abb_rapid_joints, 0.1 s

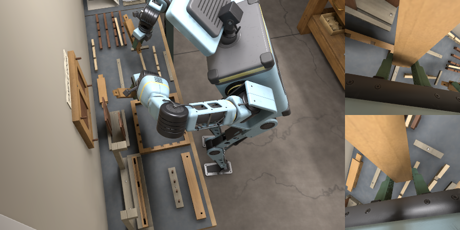R joints 131 56 -107 123 73 -75 110, 499 -256 132, 37 -3 -93, -61 -76 -22, 40. L joints 145 25 -123 115 -100 43 -64, 510 46 139, 39 -29 -88, 27 -88 40, 40. Torso joints 411. Base. Camera 365 856 1374, -2 -48 -87, -100 4 0
T_ROB_R: MoveAbsJ [131.3,56.1,-107.5,122.7,73.4,-74.8,110.3], vmax, fine, tool0;
T_ROB_R: g_MoveTo 39.6;
T_ROB_L: MoveAbsJ [144.9,24.8,-123.5,114.9,-100.4,43.1,-64.4], vmax, fine, tool0;
T_ROB_L: g_MoveTo 39.6;
Set_torso [410.7];
Set_base [0.0,0.0,0.0];

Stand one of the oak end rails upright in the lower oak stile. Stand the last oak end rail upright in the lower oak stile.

T_ROB_R: MoveAbsJ [133.4,44.3,-108.9,126.3,63.1,-81.8,117.4], vmax, fine, tool0;
T_ROB_R: g_MoveTo 29.6;
T_ROB_L: MoveAbsJ [146.1,33.6,-123.2,124.4,-115.3,49.3,-72.2], vmax, fine, tool0;
T_ROB_L: g_MoveTo 0.0;
Set_torso [409.5];
Set_base [0.0,-0.1,0.0];
